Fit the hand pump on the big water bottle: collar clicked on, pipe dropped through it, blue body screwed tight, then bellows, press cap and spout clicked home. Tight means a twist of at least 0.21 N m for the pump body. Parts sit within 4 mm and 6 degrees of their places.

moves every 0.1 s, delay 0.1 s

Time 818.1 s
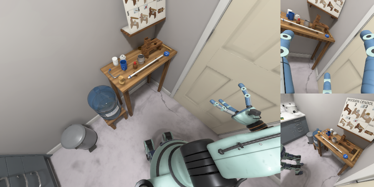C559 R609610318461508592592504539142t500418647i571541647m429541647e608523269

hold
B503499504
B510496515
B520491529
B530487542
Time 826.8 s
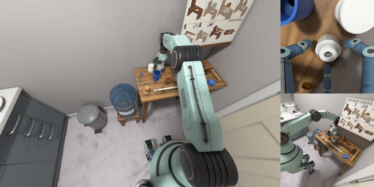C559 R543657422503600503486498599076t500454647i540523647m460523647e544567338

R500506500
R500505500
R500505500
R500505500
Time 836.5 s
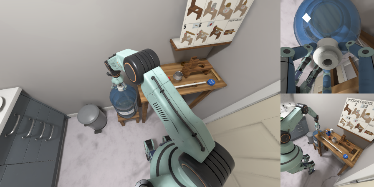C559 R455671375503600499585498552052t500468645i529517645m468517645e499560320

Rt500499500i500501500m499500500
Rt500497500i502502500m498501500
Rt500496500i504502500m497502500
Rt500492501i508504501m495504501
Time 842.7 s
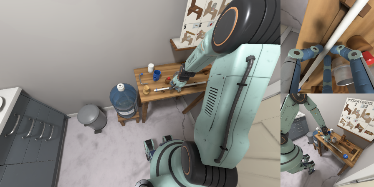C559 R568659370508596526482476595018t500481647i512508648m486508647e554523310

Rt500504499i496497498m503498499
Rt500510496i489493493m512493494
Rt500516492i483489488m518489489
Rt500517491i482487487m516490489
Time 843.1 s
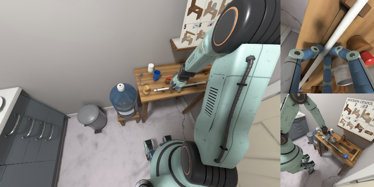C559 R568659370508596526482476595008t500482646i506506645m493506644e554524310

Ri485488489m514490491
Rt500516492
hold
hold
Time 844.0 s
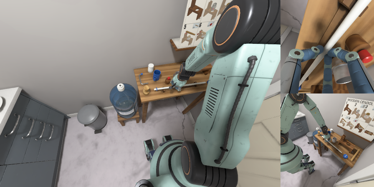C559 R568655370507596526482475595006t500484646i504506644m493506644e554521308

R493472509505507503500m513490490
R486468515509510505500
R478466519512513507500
R468467520514515509500
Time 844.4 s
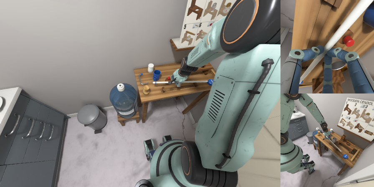C559 R564643375505593535495465594006t500484646i504506644m493506644e551515299

R460471519515515511500
R453475515514512512500
R448478511512510512500
R444481505509508512500
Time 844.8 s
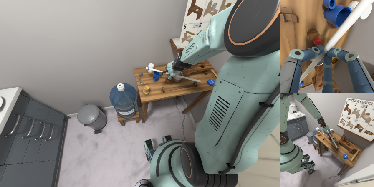C559 R546631383499585553521448583006t500484646i504506644m493506644e545511293

R442483501508505512500
R441485497507503512500
R442487493506501511500
R442486492506500510500
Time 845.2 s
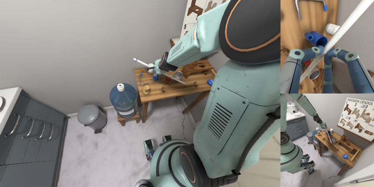C559 R521624383490577563537444574006t500484646i504506644m493506644e540509288

R443485493507500509500
R445482495509500510500
R447479498510501511500
R449476502511502514500
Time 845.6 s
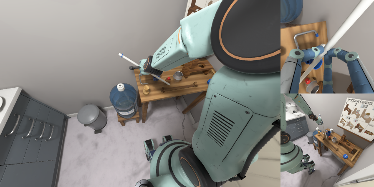C559 R496617380480567572546442567006t500484646i504506644m493506644e535509285

R451473505512504518500
R454471504512506522500
R456470501511506525500
R459472496510505527500
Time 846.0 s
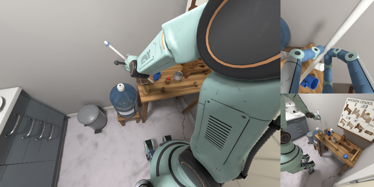C559 R473602382468543584570450552006t500484646i504506644m493506644e529510285

R461475491508505528500
R461477484506504528500
R462479479506502528500
R468481477505500525500
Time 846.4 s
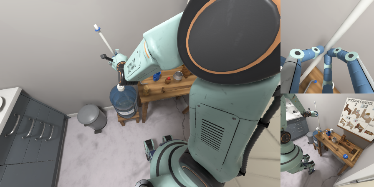C559 R455591375460519590588480543006t500484646i504506644m493506644e523511285

R474484478504499521500
R482488483503499514500
R489493489502499509500
R495497495
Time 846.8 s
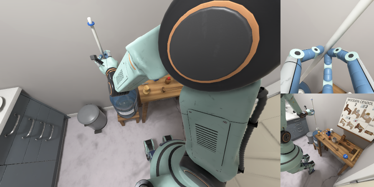C559 R447585368456506590590498544006t500484646i504506644m493506644e519512284

hold
hold
hold
R506504502
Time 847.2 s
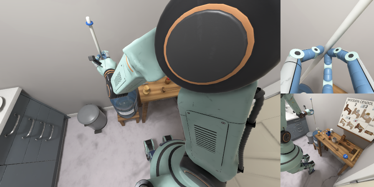C559 R446585367456505590590499544006t500484646i504506644m493506644e518512284

R512508504499500498500
R519513507498500497500
R524517509498500496500
R521519508498500496500
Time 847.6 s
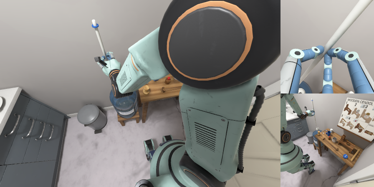C559 R454590370456508589590497544006t500484646i504506644m493506644e520513286

R516518506498500497500
R508514504
R503509503
R500504502
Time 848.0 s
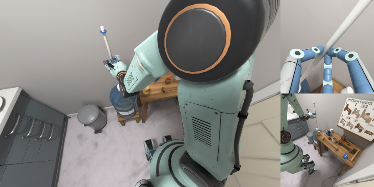C559 R458597372456511589589495545006t500484646i504506644m493506644e520515289

hold
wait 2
R500502500
R500505500
R500506501
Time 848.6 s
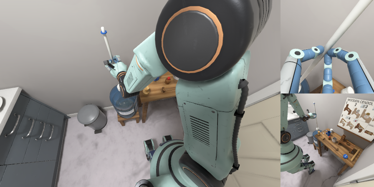C559 R458598372456511589589495545006t500484646i504506644m493506644e519515290

R500505502
R500505502
R500505502
R500505502
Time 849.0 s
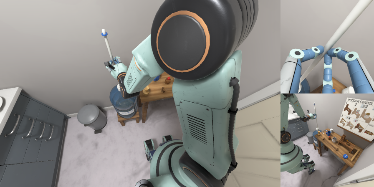C559 R458600373456511589589495545006t500484646i504506644m493506644e518517292

R500505502
R500506501
R500506501
R500506500
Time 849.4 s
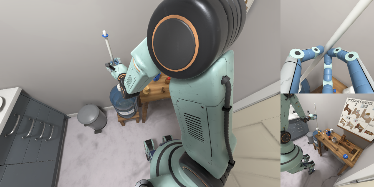C559 R458603374456511589589495545006t500484646i504506644m493506644e516518293

R500505500
R500505499
R500505499
R500506499
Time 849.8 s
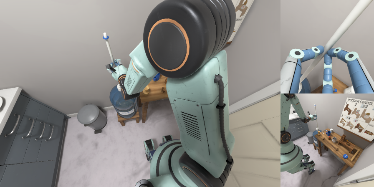C559 R458605374456511589589495545006t500484646i504506644m493506644e515520295

R500506500
hold
hold
hold
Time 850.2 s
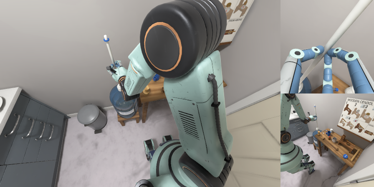C559 R458607373456511589589495545006t500484646i504506644m493506644e514521295

R500506500
R500514500
R500526500
R500536500
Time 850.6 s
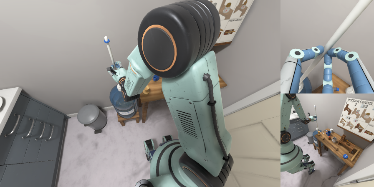C559 R458611374456511589589495545006t500484646i504506644m493506644e511525299

R499543501
R499546501
R500547500
R501547500
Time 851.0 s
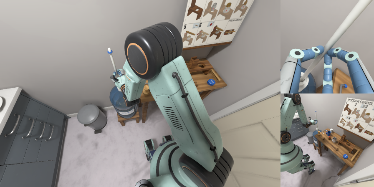C559 R458633374456511589589495545006t500484646i504506644m493506644e502541309

R501545500
R500542500
R500534500
R500527499
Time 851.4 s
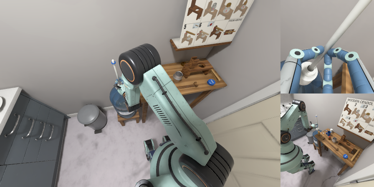C559 R458649374456511589589495545006t500484646i504506644m493506644e496557316

R500518499
R500511500
R500505500
hold
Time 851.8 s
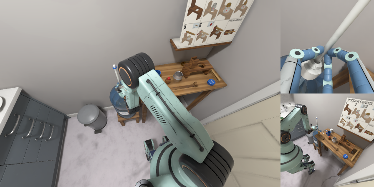C559 R458656374456511589589495545006t500484646i504506644m493506644e494563317

hold
R500499500
hold
hold
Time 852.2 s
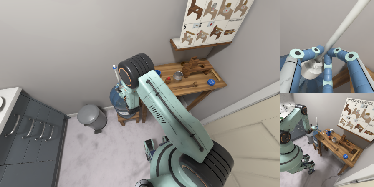C559 R458656374456511589589495545006t500484646i504506644m493506644e494563317

Rt500512494i490490491m511492492
Rt500501498i503498498m498499498
Rt500489501i518507502m484507502
Rt500485501i523510503m479510503
Rt500486502
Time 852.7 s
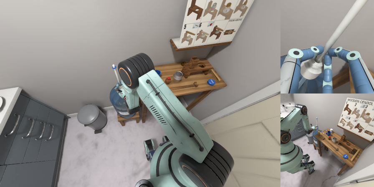C559 R458656374456511589589495545030t500475646i518511646m481511646e494563317

Rt500493500i510505501m491505501
Rt500498500
hold
R500497500
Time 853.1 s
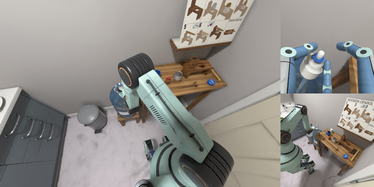C559 R458656374456511589589495545048t500468647i528516647m473516647e494563317

R500492500
R500483500
R500473501500500499500
R504469502499500495500t500488500i510506500m490506500
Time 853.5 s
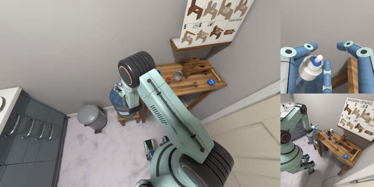C559 R458651374456511589589495545048t500468647i528516647m472516647e496555315

R511471504498499489500t500487500i511507500m489506500
R520477507496498481500
R529486510495496473500
R535492511493493468500i502501500m498501500
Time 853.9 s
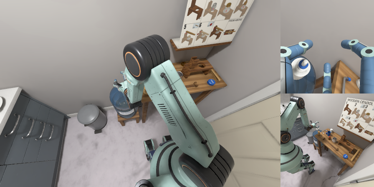C559 R464640376458524588585477547072t500456647i538522647m463522647e508537311

R537494512492491467500
R537495512492490468500
R537497512491488468500
R537498512490485468500
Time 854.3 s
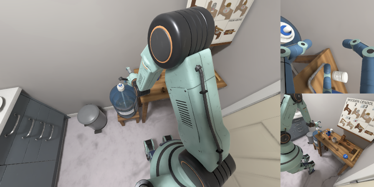C559 R481638381465552578558447561074t500455647i539523647m461522647e523524305

R537498513489483469500
R537498513488482471500
R537498513487481473500
R538498513487479475500
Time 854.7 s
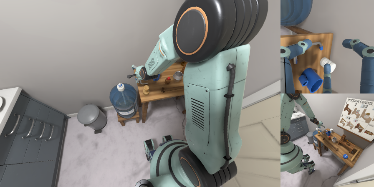C559 R499638387478579558507442581074t500455647i539523647m461522647e532519302

R538499512488476477500
R540500513488474479500
R540501514487473481500
R539501514485472483500
